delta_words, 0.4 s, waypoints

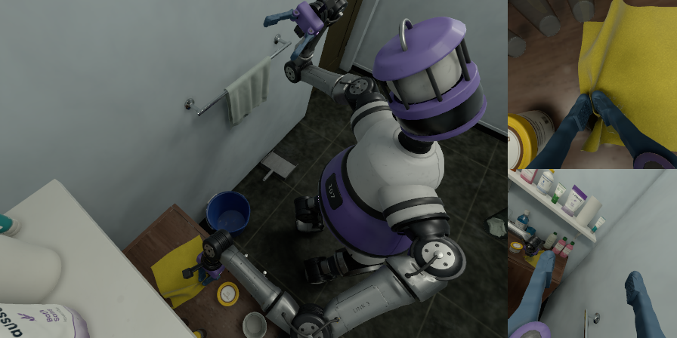R 77 384 631, -73 7 -68, -64 -42 64, 100. L -166 905 89, -31 88 -36, -76 0 65, 2. Camera 1722, 0 86 50, 100 0 0

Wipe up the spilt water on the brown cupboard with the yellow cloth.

R right 0 tipaway 0 L right 30 down 11 away 15 ccw 1 open 3
